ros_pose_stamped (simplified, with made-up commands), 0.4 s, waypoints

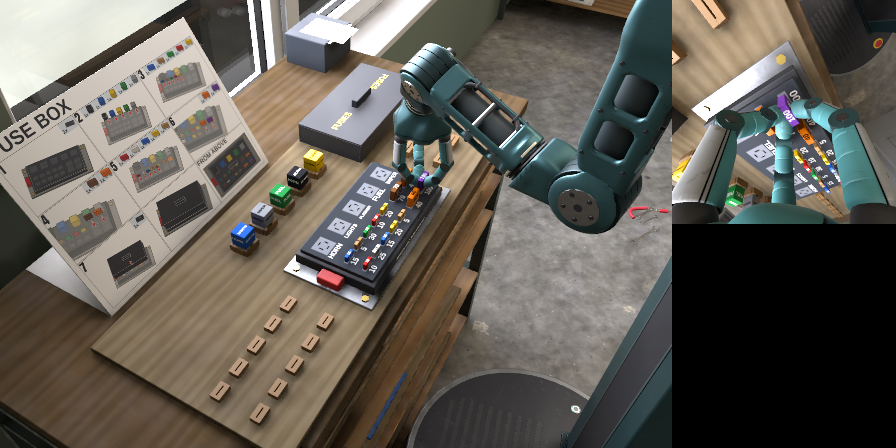R 337 -153 70, -6 4 -100, -32 95 6, 3, tips 0 -6 150, 14 8 152, -6 3 151. Base. Camera 192 638 756, 25 -66 -71, -94 -35 -1
pose: {position: {x: 0.3375, y: -0.1530, z: 0.0705}, orientation: {x: 0.162, y: -0.986, z: -0.024, w: 0.026}}
gripper: {position: 0.0028}
thumb: {thumb_x: 0.0000, thumb_y: -0.0065, thumb_z: 0.1497}
index: {index_x: 0.0139, index_y: 0.0080, index_z: 0.1522}
middle: {middle_x: -0.0056, middle_y: 0.0033, middle_z: 0.1507}
base: {forward: 0.0000, left: 0.0000, turn_left: 0.000}

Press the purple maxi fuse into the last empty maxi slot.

pose: {position: {x: 0.3372, y: -0.1526, z: 0.0590}, orientation: {x: 0.162, y: -0.986, z: -0.025, w: 0.027}}
gripper: {position: 0.0189}
thumb: {thumb_x: 0.0000, thumb_y: 0.0116, thumb_z: 0.1381}
index: {index_x: -0.0165, index_y: -0.0096, index_z: 0.1291}
middle: {middle_x: 0.0198, middle_y: -0.0114, middle_z: 0.1292}
base: {forward: -0.0002, left: 0.0000, turn_left: 0.000}
